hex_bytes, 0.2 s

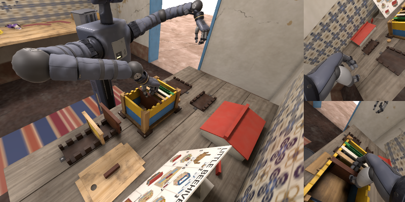R 3 483 586, 1 100 1, 70 -1 72, 19, tips 15 30 123, 24 64 126, 6 64 125, -10 43 56, -22 41 51. L 345 337 1011, 0 100 0, -47 0 88, 21, tips 15 -29 124, 23 -65 125, 7 -65 125, -10 -40 66, -21 -39 59. Base. Camera 635, 3 67 74, 100 -4 0

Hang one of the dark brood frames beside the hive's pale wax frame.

8017FE78A800800800CCB800800800800800800800800800800800800800800800800800800800800800C72800800800800800800800800800800800800800800800800800800
